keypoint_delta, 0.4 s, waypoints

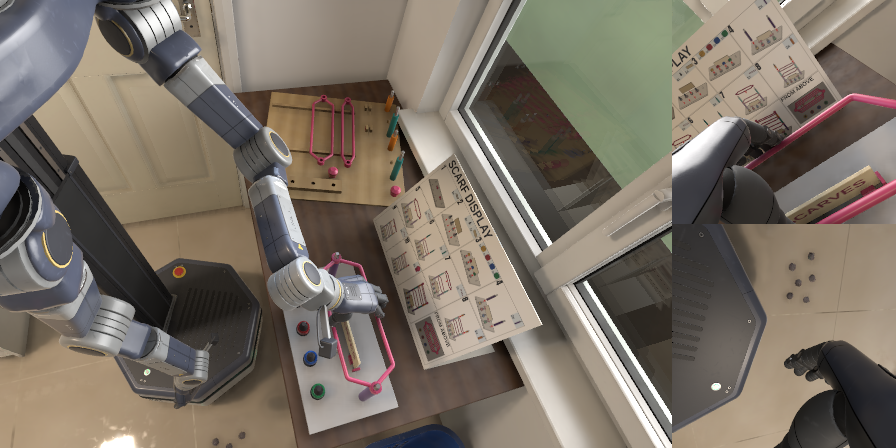R -328 1192 177, -80 58 18, 47 78 -42, 96, tips 15 -12 123, 21 106 124, 4 106 125, -13 107 122, -28 104 102. L 130 767 240, 6 100 -2, -96 6 -26, 96, tips 15 11 123, 21 -105 125, 4 -103 126, -12 -104 122, -27 -98 106. Base. Camera 1656, 10 85 52, 99 -12 0

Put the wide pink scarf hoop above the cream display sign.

R500500500t500500500 L500501500t500502499i500498499m500498500r500498500l500498499 B500500500
